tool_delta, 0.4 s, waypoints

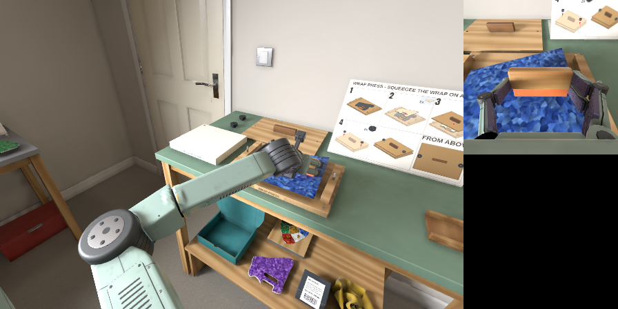R 227 389 585, 47 53 70, 83 0 -55, 99. Base. Head 34 31. Camera 454, 0 52 85, 100 0 0

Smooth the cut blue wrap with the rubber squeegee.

R467499459500498500490
